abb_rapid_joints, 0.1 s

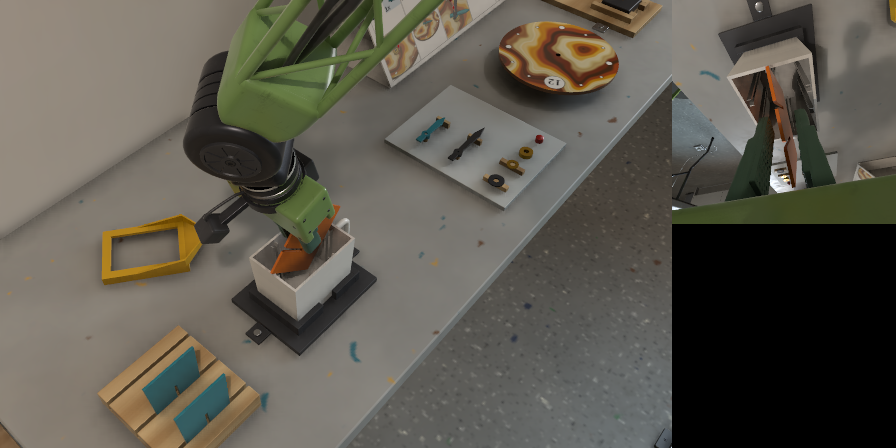R joints -12 24 122 -25 40 -57, 668 62 108, 0 -28 -96, 100 0 0, 24. Torso joints 565. Camera 299 427 743, 42 -49 -76, -75 -66 0
MoveAbsJ [-12.0,24.2,121.8,-25.3,40.1,-57.5], vmax, fine, tool0;
g_MoveTo 24.0;
Set_torso [565.2];

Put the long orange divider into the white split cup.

g_MoveTo 0.0;
